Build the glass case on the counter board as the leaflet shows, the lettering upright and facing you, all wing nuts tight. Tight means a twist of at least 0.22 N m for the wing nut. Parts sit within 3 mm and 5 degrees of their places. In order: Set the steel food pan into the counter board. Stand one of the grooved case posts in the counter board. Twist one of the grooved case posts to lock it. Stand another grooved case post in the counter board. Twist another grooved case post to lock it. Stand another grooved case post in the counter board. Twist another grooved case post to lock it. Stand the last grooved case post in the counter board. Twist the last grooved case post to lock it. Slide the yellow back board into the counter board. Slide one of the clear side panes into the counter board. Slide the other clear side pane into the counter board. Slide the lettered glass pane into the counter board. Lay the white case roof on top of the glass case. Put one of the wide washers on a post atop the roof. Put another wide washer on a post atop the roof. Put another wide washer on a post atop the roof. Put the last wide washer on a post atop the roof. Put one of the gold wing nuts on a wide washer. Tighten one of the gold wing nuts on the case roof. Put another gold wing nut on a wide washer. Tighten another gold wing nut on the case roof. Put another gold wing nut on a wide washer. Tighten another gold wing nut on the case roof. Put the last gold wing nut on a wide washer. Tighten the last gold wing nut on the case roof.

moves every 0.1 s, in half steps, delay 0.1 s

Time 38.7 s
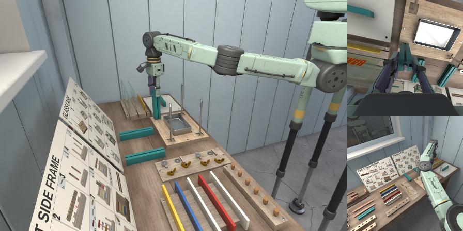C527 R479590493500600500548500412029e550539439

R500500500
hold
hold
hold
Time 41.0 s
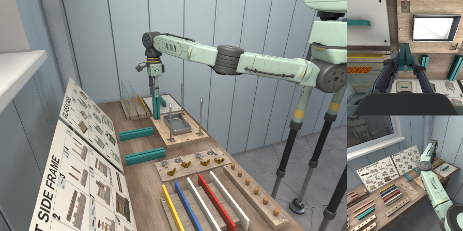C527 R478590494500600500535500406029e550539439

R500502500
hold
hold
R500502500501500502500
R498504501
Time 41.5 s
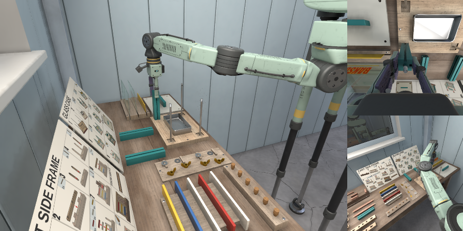C527 R478591494500600500535500406029e550540439

R498506501
R498506501501500502518
hold
hold
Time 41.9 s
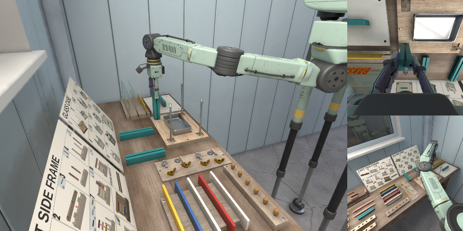C527 R478592494499600500535501406031e550540439

hold
hold
hold
hold
hold
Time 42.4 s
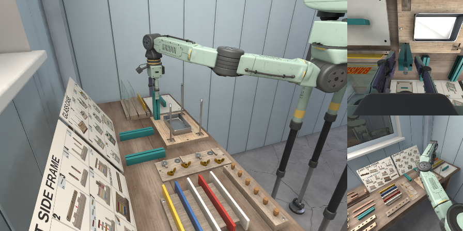C527 R478592494499600501535501406047e550540438

R500478500
R500456500500498500500
R499438494500482500500
R496442486499464498500
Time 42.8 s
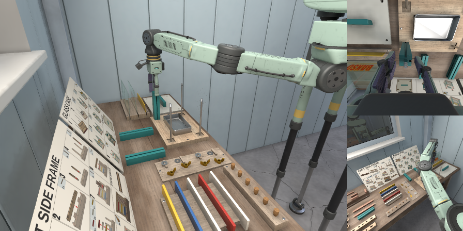C527 R478586494499600501537501407047e550538439

R493464481500442500500e504474502
R490492476500426500500e502488492
R486512469500412500500e497500488
R487522466499402498500e500508484
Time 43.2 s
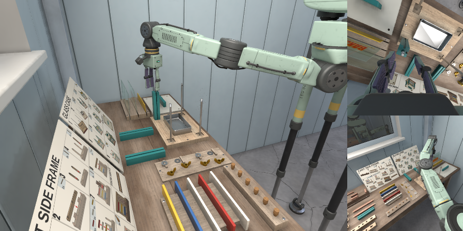C527 R476580489499600500573501432047e551534439

R489524465500398500500e497508479
R487522466500396500500e499508482
R487522466500396500500e498510485
R487522466500398500500e501510481
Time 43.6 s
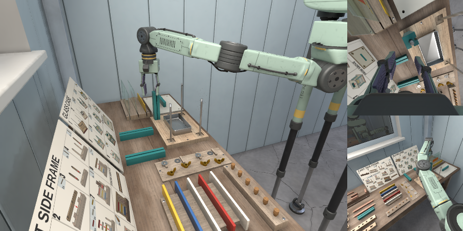C527 R474585482500600500600500500047e551535435

R487524466500398500500e500506484
R487524466500398500500
R487522466500396500500
R489522465500398500500
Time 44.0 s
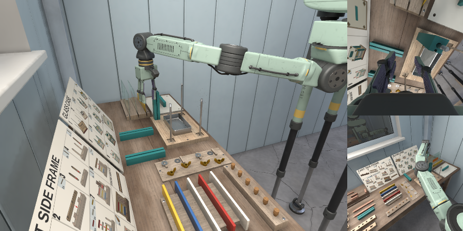C527 R471590475500600499574501567047e550537432

R488522463500396500500
R487522466501400502500e498506485
R488524472501410502500e501504486
R489530474500420500500e501510490
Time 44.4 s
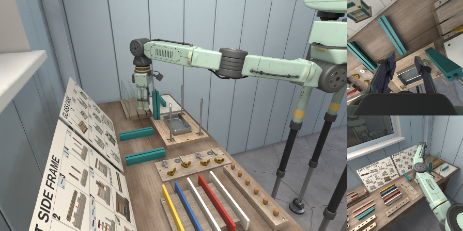C527 R469594467500600500510500599047e550540429

R491554477500434500500
R494576482500450500500
R498578492500472500500
R499560498
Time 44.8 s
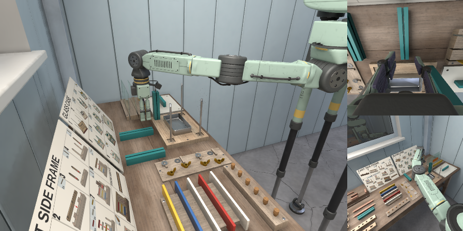C527 R467605463500600500469500595047e550545427

R500534500
R500512500501500502500
R500500500
hold
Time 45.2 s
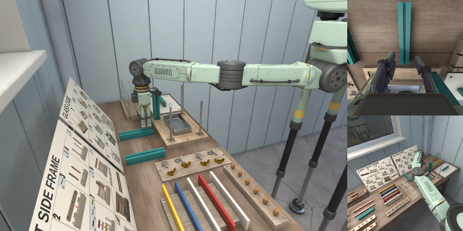C527 R467613463500600500465500594047e550549426

hold
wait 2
R499512498
R499526498
R501542497
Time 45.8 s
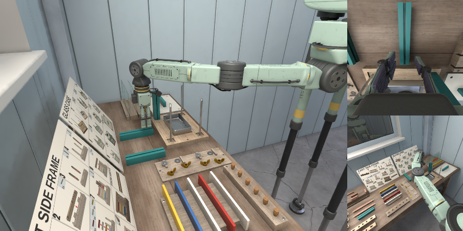C527 R467614463500600500465500594047e550549426

R500550500
R500546500
R500536500e499510503
R499522498
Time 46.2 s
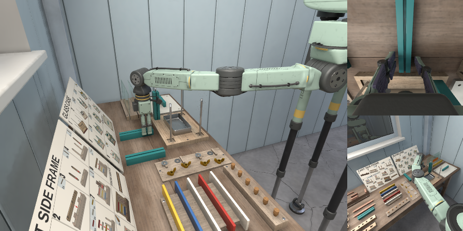C527 R467623463500600500466500594047e550554426

R500514500
R500508500
hold
hold
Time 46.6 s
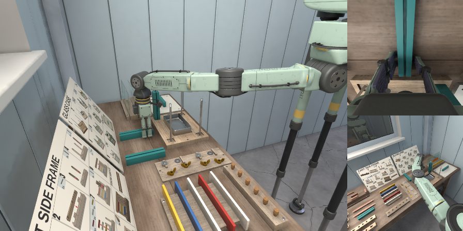C527 R467626463500600500466500594047e549555426

R500500500500500500460
R500500500500500500460
R500500500500500500460
R500500500500500500460
R500500500500500500465
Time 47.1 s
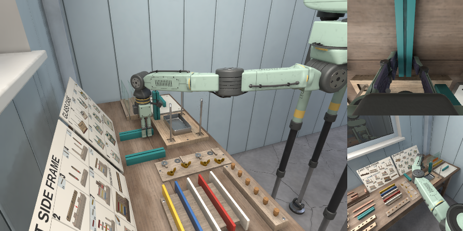C527 R467626463500600500466500594035e549555426

hold
hold
hold
hold
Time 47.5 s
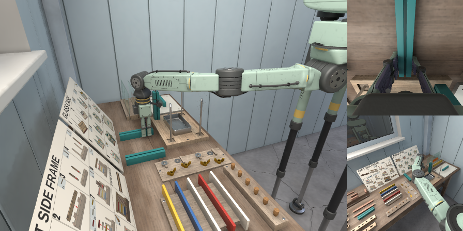C527 R467626463500600500466500594029e549555426

hold
R500478500
R504452502503496498500
R518430515516482488500
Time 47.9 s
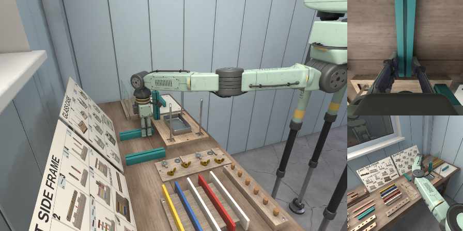C527 R467625463500600500466500594029e550555426

R533420529532468479500
R543416538546458471500e508484458
R547414537550452466500e510492446
R545406529552452463500e517498437
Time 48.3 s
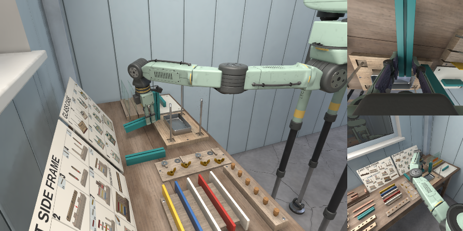C527 R473609468510597521447487584029e550550420

R539400519552456463500
R534390503551460464500
R531386494551464464500
R527390479550468466500
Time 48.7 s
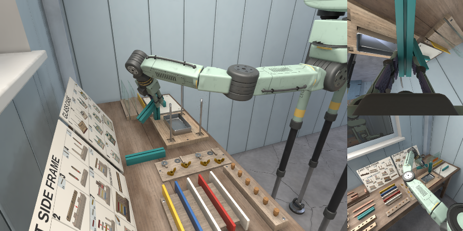C527 R481588472519579558419479555029e554551407

R525390467550470466500e536520426
R526396453550472466500e540528426
R527406443551476468500e545548430
R530416425552478470500e550574434
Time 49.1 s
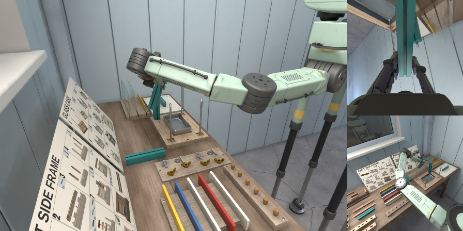C527 R487566466518550585406485529029e561555392

R534432415549482474500e550594447
R536440407547486477500e553588455
R538454411543490482500e548586472
R529484435530494487500e538570485
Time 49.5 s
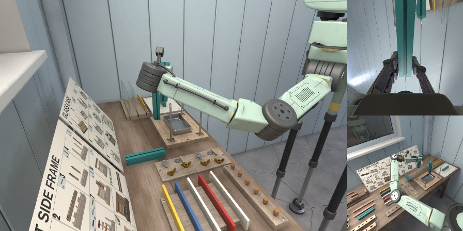C527 R494551449511515598401496512029e572571380

R515512466517498493500
R504516491
hold
hold
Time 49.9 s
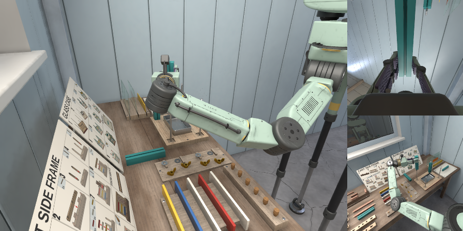C527 R498550440508500600400500508029e578582378

hold
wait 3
R501502497
R500506496
R498508497
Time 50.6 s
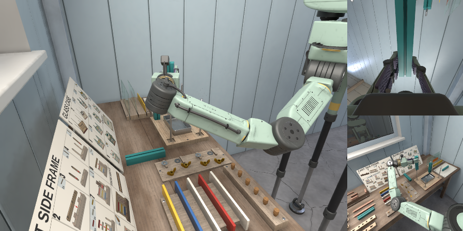C527 R498551440508500600400500508029e578582378

R499510498
R500510500
R500510500
R500510500
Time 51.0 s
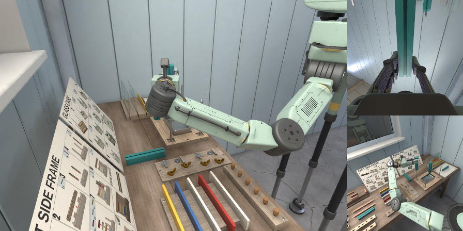C527 R498552440508500600400500508029e578583378

hold
hold
hold
R500518500
